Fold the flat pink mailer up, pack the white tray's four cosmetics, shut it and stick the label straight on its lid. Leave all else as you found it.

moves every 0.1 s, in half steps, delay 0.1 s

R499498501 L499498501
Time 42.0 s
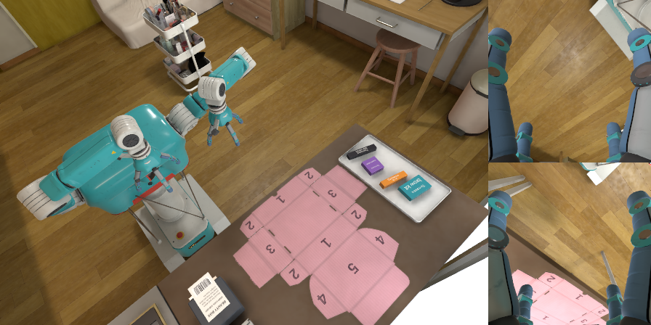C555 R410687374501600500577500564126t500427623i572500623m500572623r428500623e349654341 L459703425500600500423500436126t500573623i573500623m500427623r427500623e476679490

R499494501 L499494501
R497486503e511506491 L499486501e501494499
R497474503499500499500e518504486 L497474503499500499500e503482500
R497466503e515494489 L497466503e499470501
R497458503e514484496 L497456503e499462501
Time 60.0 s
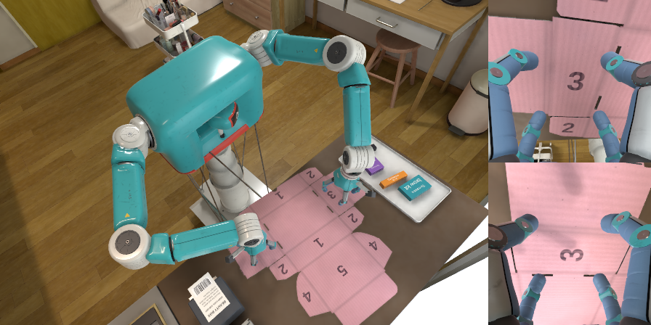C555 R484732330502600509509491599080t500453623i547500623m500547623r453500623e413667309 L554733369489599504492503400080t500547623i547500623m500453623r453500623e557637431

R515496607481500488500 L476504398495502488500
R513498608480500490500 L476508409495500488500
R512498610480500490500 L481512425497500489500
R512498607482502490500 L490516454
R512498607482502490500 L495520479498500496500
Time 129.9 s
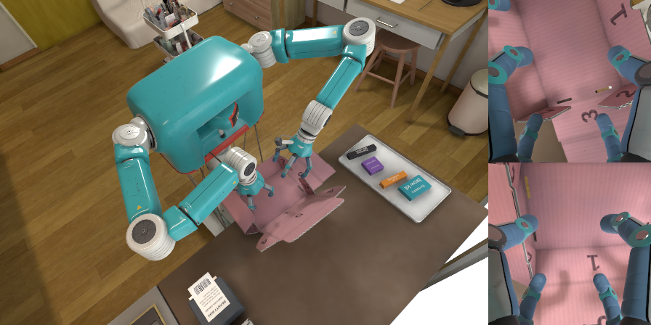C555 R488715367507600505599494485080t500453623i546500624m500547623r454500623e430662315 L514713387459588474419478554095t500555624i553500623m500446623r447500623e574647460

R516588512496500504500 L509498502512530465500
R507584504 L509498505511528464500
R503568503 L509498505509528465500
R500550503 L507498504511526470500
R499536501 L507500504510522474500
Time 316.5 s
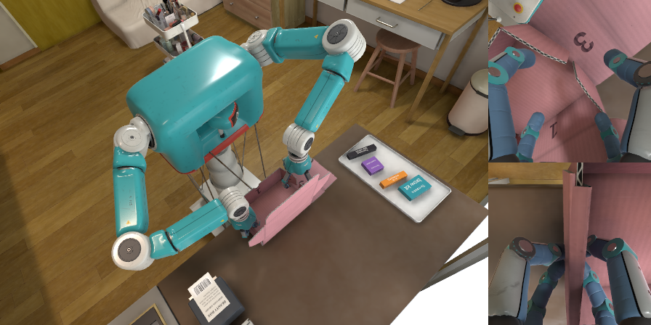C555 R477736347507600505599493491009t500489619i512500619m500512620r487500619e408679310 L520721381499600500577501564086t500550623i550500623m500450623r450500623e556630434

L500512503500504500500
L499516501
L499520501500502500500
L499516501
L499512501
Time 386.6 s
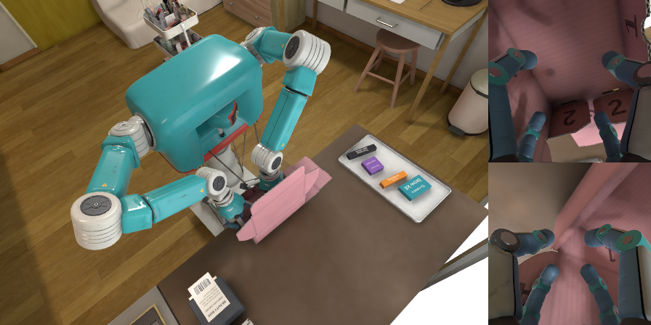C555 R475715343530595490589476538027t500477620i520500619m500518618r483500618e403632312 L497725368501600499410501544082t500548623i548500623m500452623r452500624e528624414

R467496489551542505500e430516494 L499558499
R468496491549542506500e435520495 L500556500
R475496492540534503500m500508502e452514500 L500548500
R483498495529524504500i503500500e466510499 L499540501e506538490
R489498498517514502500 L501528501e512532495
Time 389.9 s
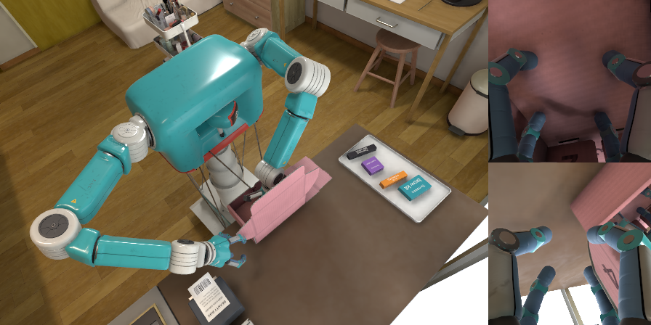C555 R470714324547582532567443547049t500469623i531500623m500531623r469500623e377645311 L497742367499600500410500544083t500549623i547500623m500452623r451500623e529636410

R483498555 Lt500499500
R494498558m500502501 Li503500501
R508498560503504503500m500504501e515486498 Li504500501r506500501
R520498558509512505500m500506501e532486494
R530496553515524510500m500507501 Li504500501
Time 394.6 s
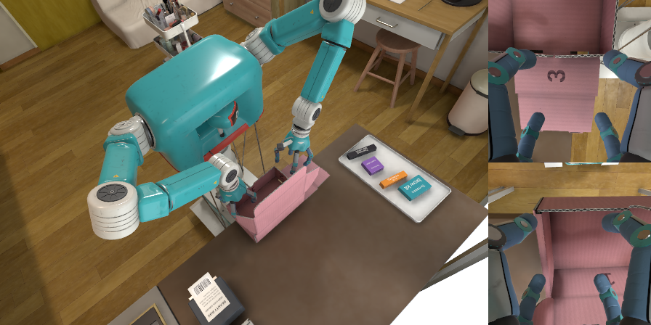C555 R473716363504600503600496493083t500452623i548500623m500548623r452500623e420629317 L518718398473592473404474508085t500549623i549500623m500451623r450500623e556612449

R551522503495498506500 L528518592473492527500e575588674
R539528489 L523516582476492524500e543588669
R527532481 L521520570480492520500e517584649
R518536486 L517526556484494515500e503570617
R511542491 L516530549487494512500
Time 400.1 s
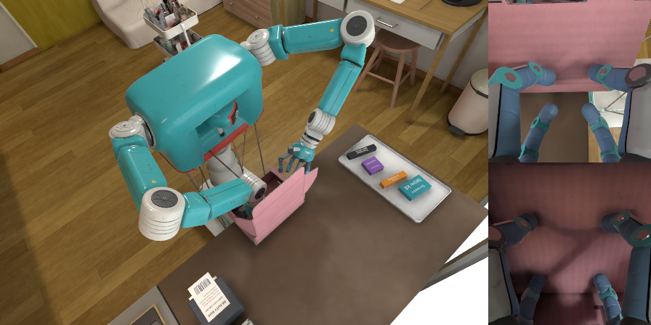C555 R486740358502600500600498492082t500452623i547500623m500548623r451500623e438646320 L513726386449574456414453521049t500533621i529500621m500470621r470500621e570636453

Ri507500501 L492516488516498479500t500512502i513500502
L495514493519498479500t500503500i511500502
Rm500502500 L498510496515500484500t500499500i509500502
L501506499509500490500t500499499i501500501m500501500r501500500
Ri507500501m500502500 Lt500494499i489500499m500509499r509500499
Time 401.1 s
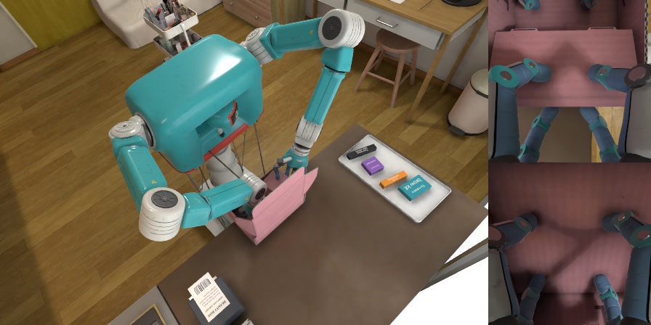C555 R486740358501600500600499492083t500452623i548500623m500548623r452500623e438646320 L511729383463586466407466515042t500531621i531500621m500475620r476500620e554622436

L496504496504500498500t500506502i504500502m500490503r489500503
L491502492505500497500t500509502i509500502m500486503r485500503
L491502489505500494500t500505502i508500503m500490503r490500503
L492506488507500493500i506500502m500494501r495500501
Ri507500501 L495510490507500493500t500497500i500500501m500501500r501500500
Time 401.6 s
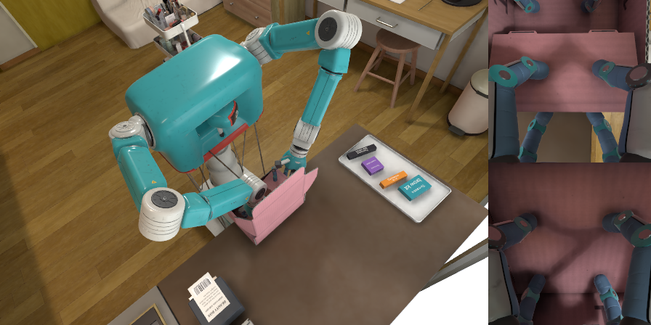C555 R486740358501600500600499492083t500452623i548500623m500549623r452500623e438646320 L510729382466588468406469514062t500538623i537500623m500463623r463500623e549620432

L497514495508500491500t500490498i485500497m500515497r515500497
Rr505500501 L499516499508498491500t500482495i474500492m500526492r525500492
Rm500501501 L499516501508498491500t500489497i483500495m500517495r516500495
L497514500505500494500t500499500i495500499m500506499r506500499
L496512499504502496500t500505501i502500500r502500500
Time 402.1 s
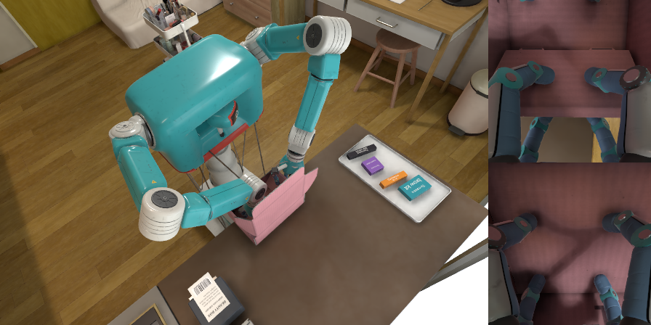C555 R486740358501600500600499492083t500452623i548500623m500549623r452500623e438646320 L510733382473593474404475511042t500526621i526500621m500471621r471500621e542618426

Ri507500501 L499512501t500504501i501500500m500502500r502500500
L500512503503500500500t500501500i498500500m500504499r504500500
Rr504500501 L503512505t500498499i495500499m500506498r505500499
Ri505500501 L503510505503500500500t500492499i489500498m500511498r510500498
L503508505t500491498i488500497m500510497r510500497
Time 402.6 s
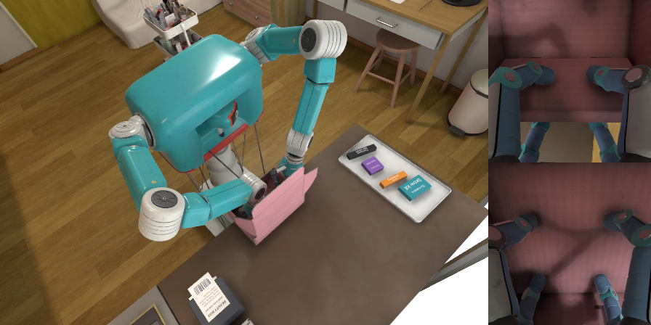C555 R486740358501600500600499492083t500452623i549500623m500549623r452500623e438646320 L510735382475594476403477511041t500530621i527500621m500475620r475500621e540619424

Rm500501500 L502504504503500497500t500491498i486500497m500510498r511500497
Rm500500499 L500500503504500496500t500491498i486500496m500511497r511500497
Ri504500501m500500499 L500500503505500494500t500491497i485500494m500512496r512500495
Rm500499500r503500501 L500500503507500495500t500491497i484500494m500513495r514500495
L500500503507500495500t500490496i482500492m500514493r515500493
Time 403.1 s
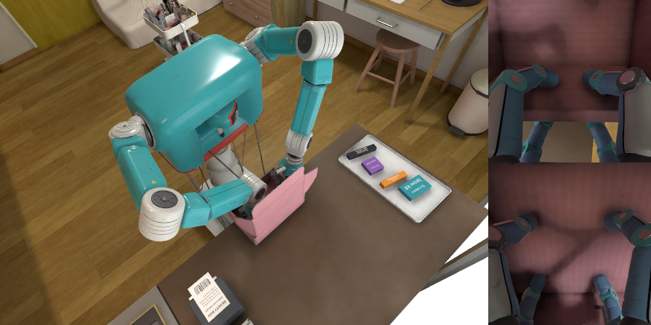C555 R486740358501600500600499492083t500452623i550500623m500548623r453500623e438646320 L510736383478595479403480511032t500524621i523500621m500479621r479500621e537618422

L500498503505500494500t500489496i481500492m500515493r515500493
Ri503500501 L499498501505500494500i480500491m500515493r516500492
L499498501504500496500t500488495m500517491r516500491
Rr502500500 L499498501504500496500t500487494i479500490m500517491r517500491
Ri501500501 L500498500504500496500t500486494i478500489m500518490r517500490
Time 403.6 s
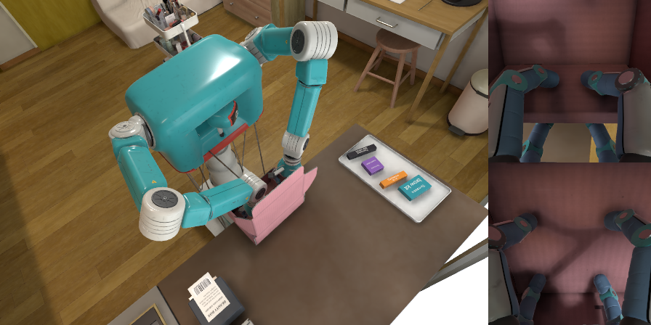C555 R486740358501600500600499492083t500452623i550500623m500548623r453500623e439646320 L510736383483597483402485510029t500524621i523500621m500481620r482500620e533617421

L500496500504500496500t500486493i477500488m500519489r518500490e484496494
L500496500504500496500t500485492i476500487m500520488r519500488e484496494
Ri499500501r501500501 L499496499504500496500t500484492i475500486m500521487r520500488e488498495
Ri498500501 Le494500498
Ri497500500 Lt500484492i474500485m500522486r521500487
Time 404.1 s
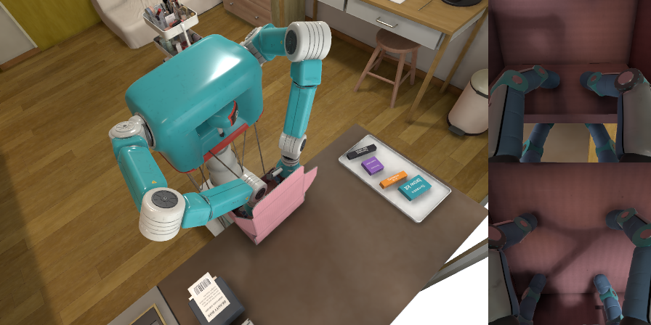C555 R486740358501600500600499492083t500452623i552500623m500548623r453500623e438646320 L510735384488599487401490509025t500521620i521500620m500483620r484500619e529615419

Rr500500501 Lt500485492m500522486r521500486
Ri496500500 Lt500486492i477500485m500523485r521500485
Ri495500501m500500501 Li479500486r520500486
Ri495500501 Lm500521485r520500486
Ri494500501m500501501r499500501 Lt500489493i480500486m500522484
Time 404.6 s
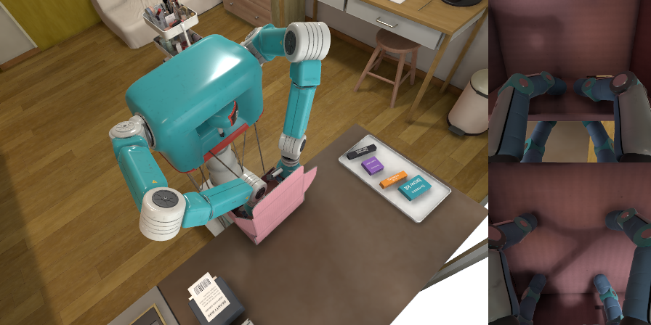C555 R486740358501600500600499492083t500452623i551500623m500548623r453500623e439646320 L510736384489599488401490509015t500514618i513500618m500486618r487500618e529616419

L497496497500500500500i479500485m500523483r522500484
Ri493500501 L497496497501500499500t500488492i478500484m500524482
Rr499500502 L496498496503500497500t500487492i477500484r523500483
Ri492500501 L497500497504500496500t500486491i476500482m500525481r524500482
Ri492500501 L497502497505500494500i475500481m500526480r525500481
Ri492500501r499500501 L497504497507500495500t500486490i474500480m500527479r525500480e497510492
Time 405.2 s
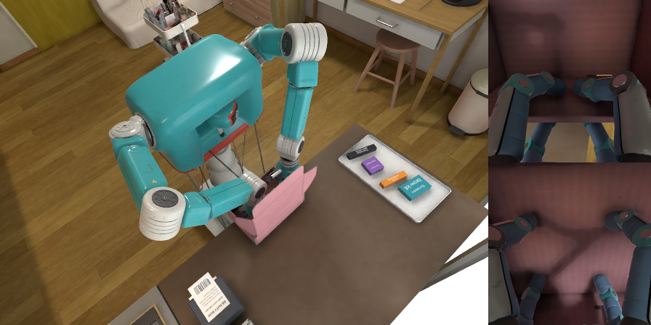C555 R486740358501600500600499492083t500452623i550500623m500548623r452500623e439646321 L510736384492599491401493509014t500514617i513500618m500487618r487500618e526616418

Ri492500501 L497506497505500497500t500485490m500527478r526500479e501512493
Ri491500501 L498510496504500496500i473500479m500528477r527500478e495512490
L498512496504500496500t500484489i472500478m500529476r528500477e491512489
L500514497i472500477m500529475e494514489
Rm500499500 L500516497503500500500
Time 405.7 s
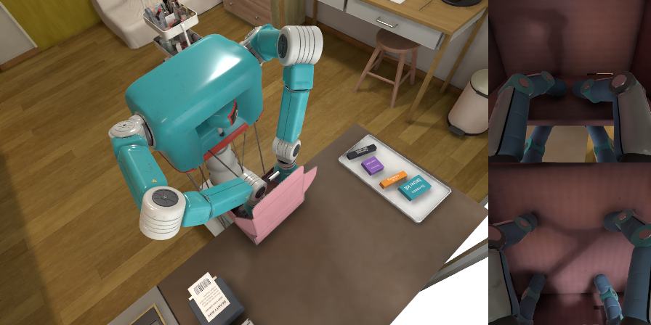C555 R486740358501600500600499492084t500452623i549500623m500549623r451500623e439646321 L510736384498600496400499509013t500513617i513500617m500487618r487500618e524616416

Ri491500501
hold
Lr528500477
L500516497
Ri491500500m500499500r501500500
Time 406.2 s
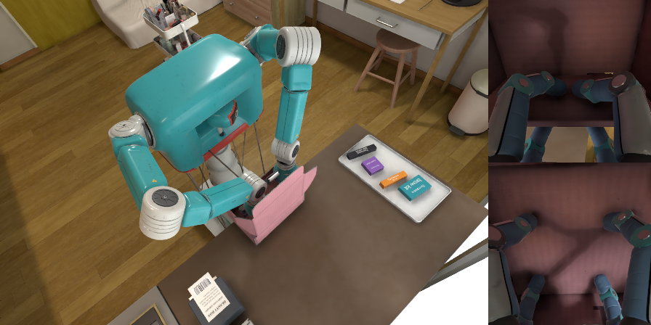C555 R486740359501600500600499492084t500452623i549500623m500549623r451500623e439646321 L510736384499600497400499509013t500513617i513500617m500487618r487500617e523616416

hold
Rr502500500 L500518497
Rm500498500r502500501
L499522499
Rr503500501 L500524500
L499526501e511524491
Ri496500501 L499526504e514528491
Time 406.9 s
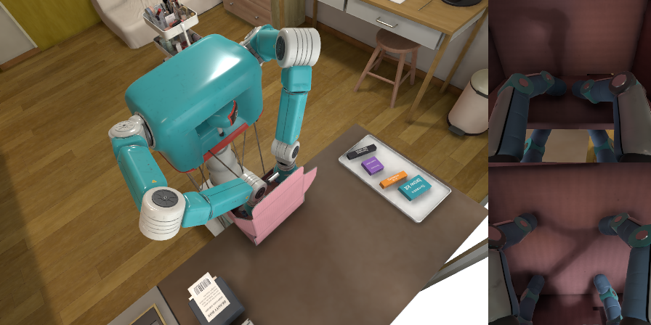C555 R486740358501600500600499491083t500452623i543500623m500548623r450500623e439646320 L510737383499600496400499509012t500513616i514500617m500487618r488500617e523617416

Ri499500501r504500501 L502526504e506522490
Ri501500502 L502526504
Ri503500502m500500501r504500501
Ri505500502
Ri506500502
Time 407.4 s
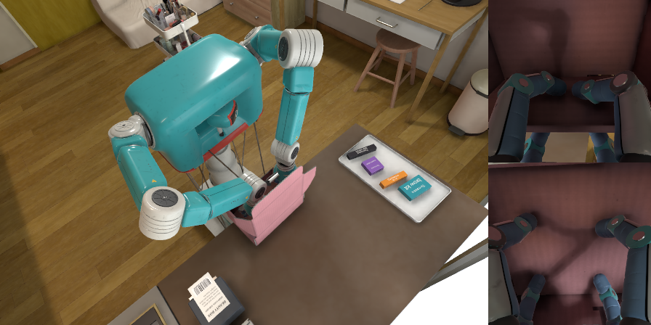C555 R486740358501600500600499491082t500452623i541500623m500547623r452500623e439646321 L510737383499600496400499509012t500512615i513500617m500487618r488500617e525618416

Ri507500501
Ri508500501
Ri509500501m500500501r501500501
Ri509500501
Rm500500501
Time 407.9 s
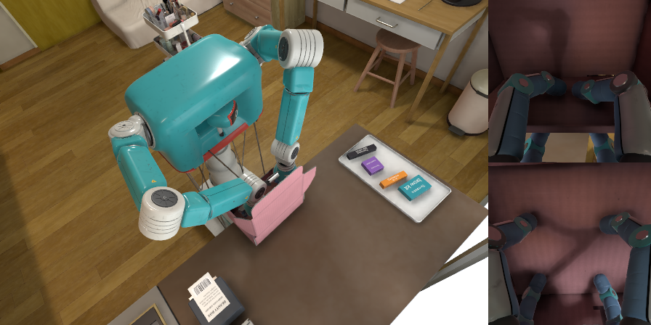C555 R486740358502600500600498492083t500452623i547500623m500548624r454500623e439646320 L510737383499600496400499509012t500512615i513500617m500487618r488500617e525618416

Ri506500501m500500499r500500501
Rm500500499
Rr499500501
Ri501500500
Ri500500501r499500500
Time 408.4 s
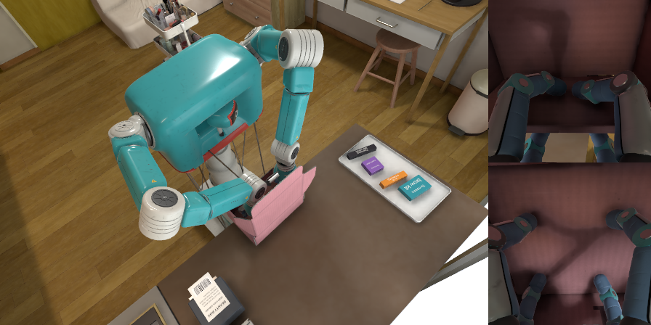C555 R486740358501600500600499492083t500452623i552500623m500548623r453500623e439646320 L510737383499600496400499509012t500512615i513500617m500487618r488500617e525618416

Ri499500500
Ri498500501r498500501
Ri497500501m500500501
Ri496500501
Ri496500501
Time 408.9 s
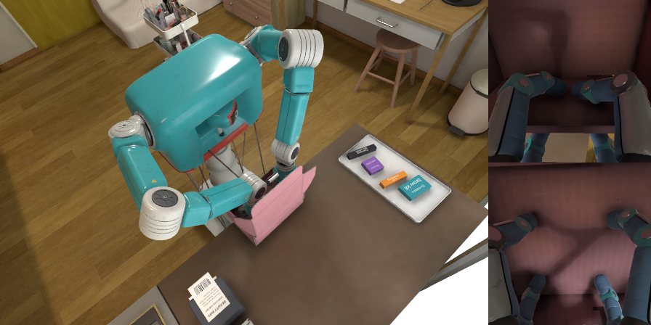C555 R486740358501600500600499492083t500452623i552500623m500548623r452500623e439646321 L510737383499600496400499509012t500512615i513500617m500487618r488500617e525618416

Ri495500501
hold
Ri495500501
Ri495500501
Ri495500501
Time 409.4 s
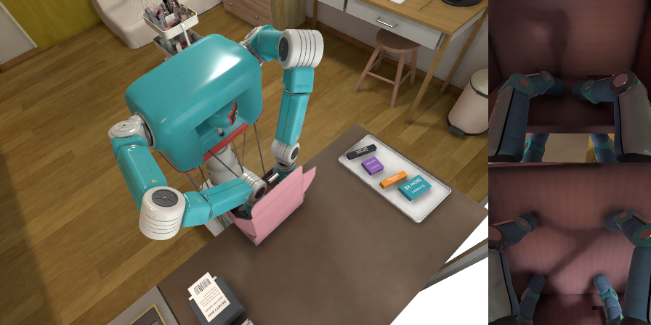C555 R486740358501600500600499491083t500452623i550500623m500548623r451500623e439646321 L510737383499600496400499509012t500512615i514500617m500487618r488500617e525618416

hold
hold
Ri496500501r501500500
hold
Rm500499500r502500500
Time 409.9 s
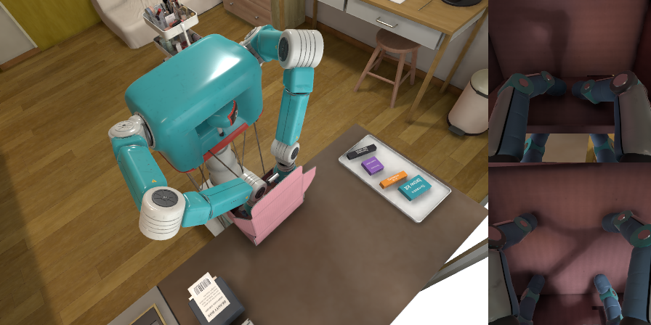C555 R486740358501600500600499492083t500452623i548500623m500548623r451500623e439646321 L510737383499600496400499509012t500512615i514500617m500487618r488500617e525618416

hold
hold
Rr502500501
Ri498500501
Rr502500501
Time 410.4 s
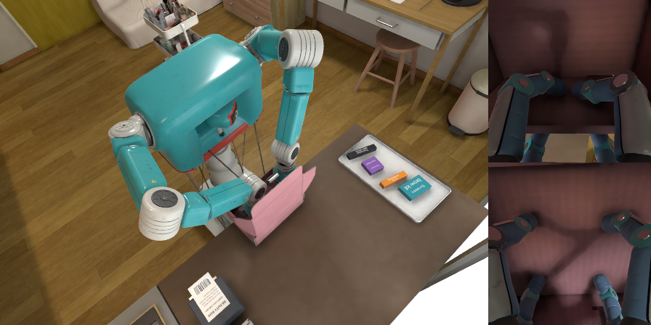C555 R486740358501600500600499492083t500452623i547500623m500548623r451500623e439646320 L510737383499600496400499509012t500512615i514500617m500487618r488500617e525618416

Rr502500501
hold
hold
Ri499500501r502500501
hold
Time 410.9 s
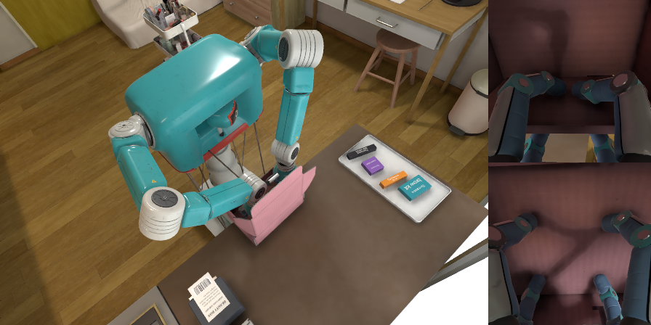C555 R486740358501600500600499492083t500452623i547500623m500548623r452500623e439646320 L510738383499600496400499509012t500512615i514500617m500487618r488500617e525618416

hold
hold
hold
Ri500500501
hold
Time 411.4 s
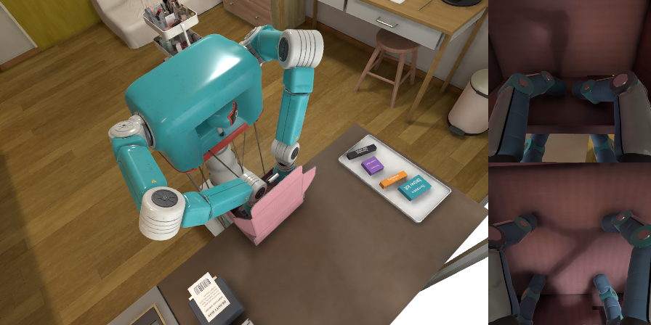C555 R486740358501600500600499492083t500452623i547500623m500548623r452500623e439646320 L510738383499600496400499509012t500512615i514500617m500487618r488500617e525618416

hold
hold
Rm500500501
hold
hold
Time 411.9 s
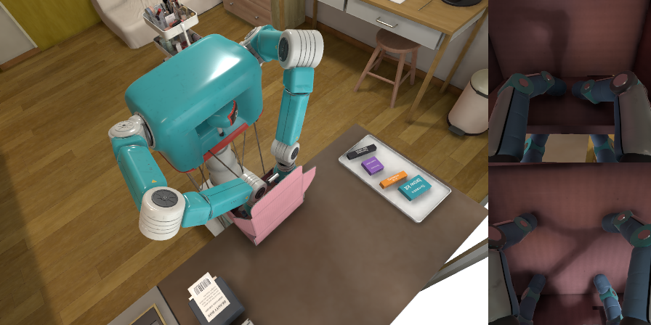C555 R486740358501600500600499492083t500452623i548500623m500548623r452500623e439646320 L510738383499600496400499509012t500512615i514500617m500487618r488500617e525618416

Ri500500501r501500501
hold
hold
Ri500500501m500499500
hold
hold
hold
Ri500500501
hold
Rr500500501
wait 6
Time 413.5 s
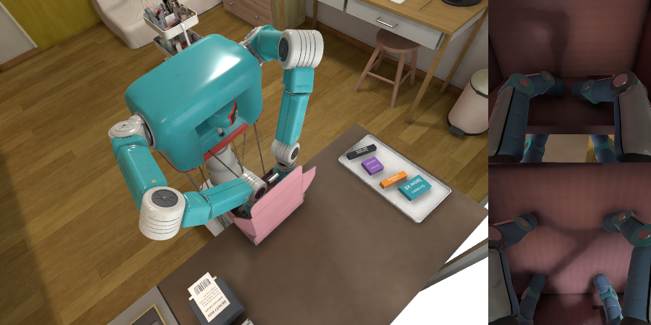C555 R486740358501600500600499492083t500452623i548500623m500548623r452500623e439646321 L510738383499600496400499509012t500512615i514500617m500487618r488500617e525618416

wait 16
Rm500501500r501500500
hold
hold
Ri499500501
Rm500499500r500500501
hold
hold
hold
hold
hold
hold
hold
hold
R497512497i498500501m500499500 L502520504
R497506497 L500516503499500504500
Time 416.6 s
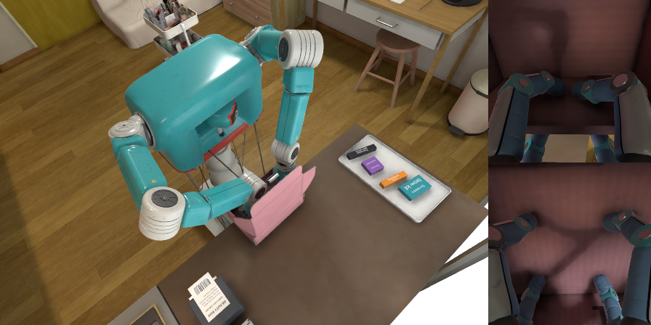C555 R486740358501600500600499492083t500452623i549500623m500548623r452500623e439646320 L510738383499600496400499509012t500512615i514500617m500487618r488500617e525618416

R498494496m500499501 L501512501498500506500
R503484497499498501500 L503508503496498507500
R513478498i499500500 L507504504496498507500
R521480500500498500500i501500499r501500500 L516500503495500506500
R533488499m500500499 L528500501496500504500
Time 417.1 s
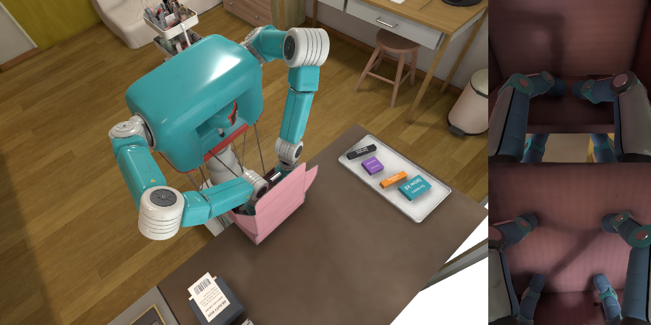C555 R487737357500600500600500493083t500452623i547500624m500548624r452500624e438644321 L511737383494600494400495508012t500513616i514500618m500487618r488500618e528618417

R541494496500498500500 L538500502497498503500
R544498496500498500500 L546500503
R544498499500498500500m500501500 L548500503500498500500
R542498497500498500500 L546500503t500488492i474500480m500525480r524500480
R540500498500498500500 L541500502499498501500t500485490i471500476m500528476r527500476
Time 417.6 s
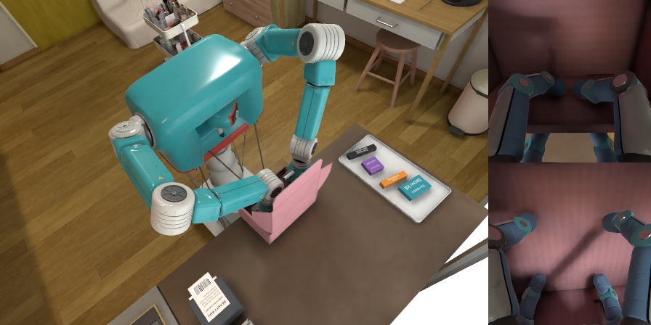C555 R499736357500600500600500494083t500452623i548500623m500548623r452500624e444646324 L522737383493600493400494507012t500513616i514500618m500487618r488500618e538620422

R528500498500498500500 L531500501499498501500t500488493i474500480m500525480r524500480
R518498500 L520500502t500485490i471500476m500528476r527500476
Rr499500499 L509500502
hold
hold
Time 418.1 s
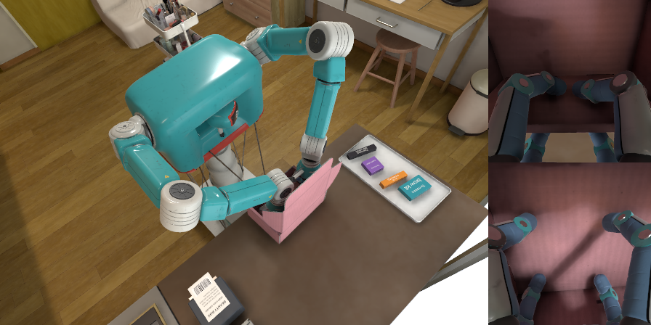C555 R505736356500600500600500495083t500452623i548500623m500548623r452500623e448649327 L529737384493599493400494506012t500513616i514500618m500487618r488500618e545621426

hold
hold
hold
hold
Rr500500501
hold
hold
hold
Rr501500500
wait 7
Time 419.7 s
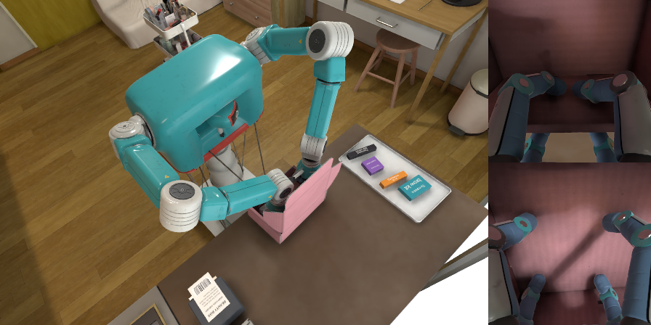C555 R505736356500600500600500495083t500452623i548500623m500548623r452500623e447649326 L529737384493600493400494506012t500513616i514500618m500487618r488500618e545621426

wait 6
Rr501500499
hold
hold
B503500498
B514500492
B528500483
Rr499500501 Lt500488493i475500481m500525481r523500481 B536499479
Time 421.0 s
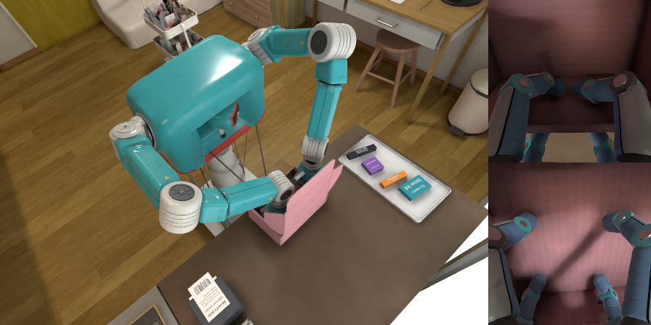C555 R506735350500600500600500493083t500452623i548500623m500548623r453500622e449649322 L531737377493600493401494508012t500513616i514500618m500487618r488500618e548622419

Lt500490495i478500484m500522484r521500485 B536499478
Lt500488493i474500480m500525480r524500481 B527499487
Lt500484490i471500476m500528476r527500477 B513498500
hold
hold
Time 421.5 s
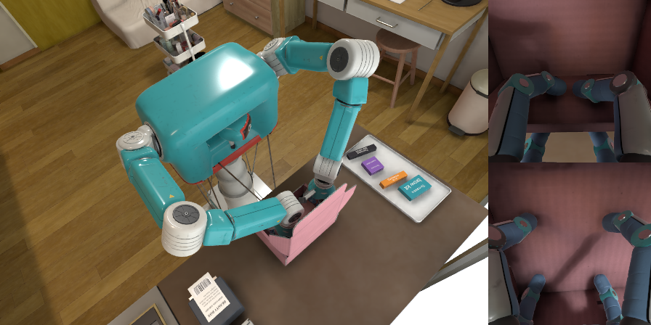C555 R510736339500600500599500489083t500452623i548500623m500548623r452500623e451649313 L536737364493599493401494513012t500513616i514500618m500487618r488500618e555621406

hold
hold
hold
L499498501500500500500 B500500500
L499498501501500499500
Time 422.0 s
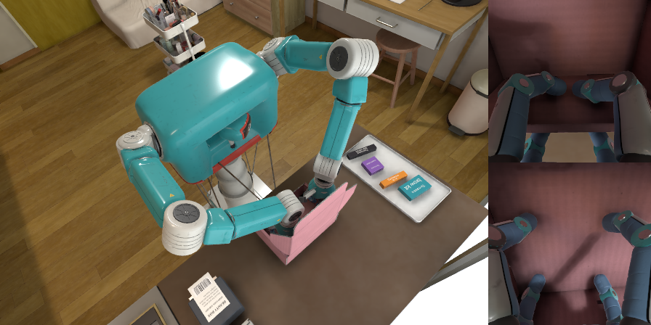C555 R510736339500600500599500489083t500452623i548500623m500548623r452500623e451649313 L536737364493599493401494513012t500513616i514500618m500487618r488500618e555621406

L500498500503500497500e501504499
L500496500504500496500t500487492i474500480m500525480r524500480e501504499
L499496501502500494500t500487491i473500478m500527478r525500479e498504496
L497496500502500494500t500493496i481500487m500518487r517500487e498504496
L497496500503500497500t500507503i501500500m500499500r498500500e501506499
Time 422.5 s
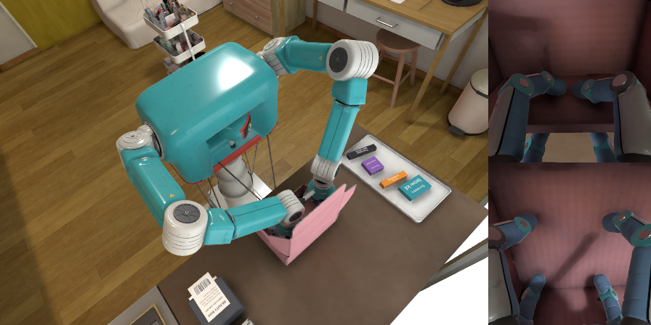C555 R510736339500600500599500489083t500452623i548500623m500548623r452500623e451649313 L536737364497600496401497513012t500513616i514500618m500487618r488500618e555622405

L499498501501500499500t500517507i516500505m500483505r483500505e504504501
Lt500519507i519500506m500480506r479500506e509506502
Lt500515505i521500505m500479505r479500505
Lt500506501i509500502m500491502r490500502
Lt500501500i502500500m500498500r497500500
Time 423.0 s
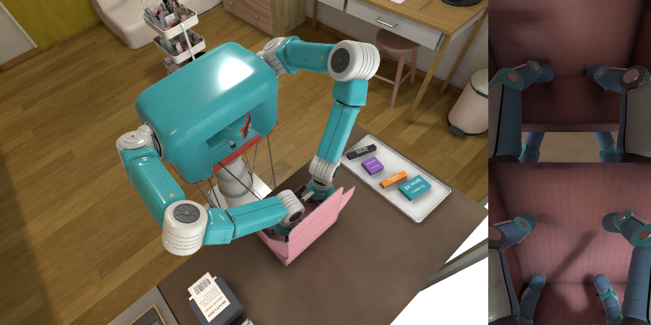C555 R510736339500600500599500489083t500452623i548500623m500548623r452500623e451649313 L536737365498600498401498513050t500532624i532500624m500469623r469500623e556623405

L500496500t500499500r501500500
L499488501t500499500
R500496503 L499480501497500503500e519498517
R506496508 L497462503495500506500e535494533
R515498516 L499448504495498509500
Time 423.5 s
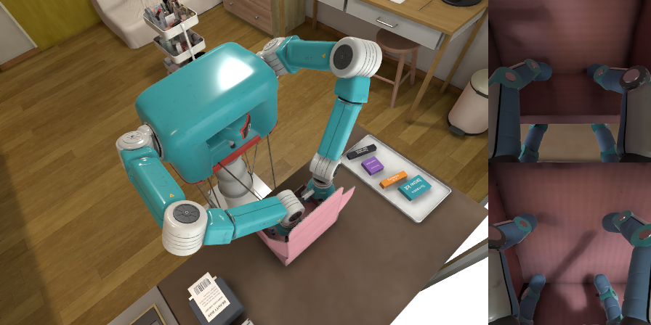C555 R511736339500600500599500489083t500452623i548500623m500548623r452500623e452649313 L536733365496600496401496512050t500532623i532500623m500468623r468500623e560622409

R524498524 L505438507491498513500
R530500529 L511438512486500519500
R530506529 L525446523479500530500
R523512523 L537458530475500534500
R512520513 L537472528476500530500
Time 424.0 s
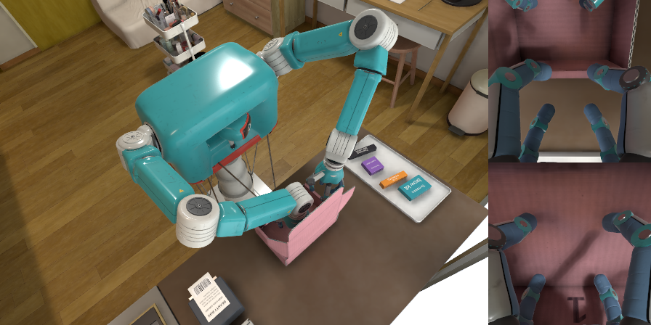C555 R518738346499600500599501489083t500452623i548500623m500548623r452500623e459652319 L542718368475595480404477513050t500532623i532500623m500468623r469500623e577621433

R505524507 L527482518483500519500
R499522501 L512492508491500510500
R497520500 L503496503
R497520500i500500501
hold
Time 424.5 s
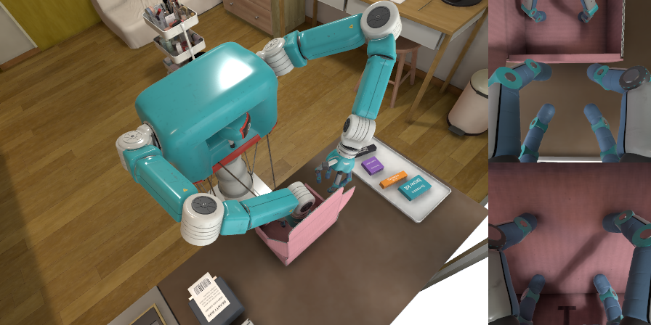C555 R519740347501600500599499488082t500452623i548500622m500547622r451500623e460654319 L545716371466590472406469516050t500532623i532500623m500468623r469500623e583626444

R494520500
Rm500502501
Rr502500501
hold
Ri499500502
L501500499
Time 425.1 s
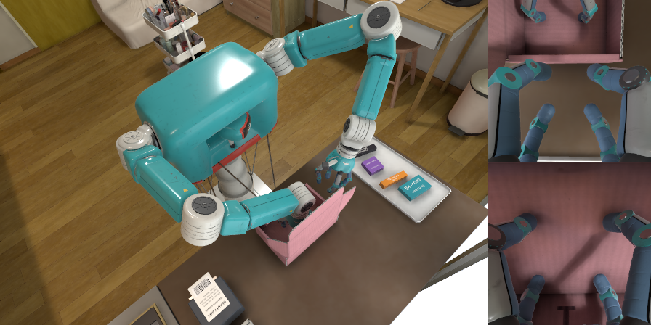C555 R520740347501600500599499488082t500452623i549500622m500547623r451500623e460654319 L545716371466590472406469515050t500532623i532500623m500468623r469500623e583626443

Rm500503501
Rr503500501
Rm500503501
hold
L507498498497506500500
